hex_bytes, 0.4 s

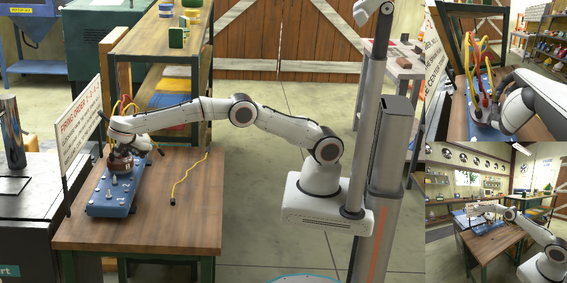R -331 849 1675, -42 83 36, 63 -2 77, 4, tips 27 48 154, 29 83 157, 9 64 89, -14 61 79, -31 59 72. Base. Camera 1007, 1 43 90, 100 -2 0

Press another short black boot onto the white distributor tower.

7C47FD86C800800800FFF800800800800800800800800800800800800800800800800800800
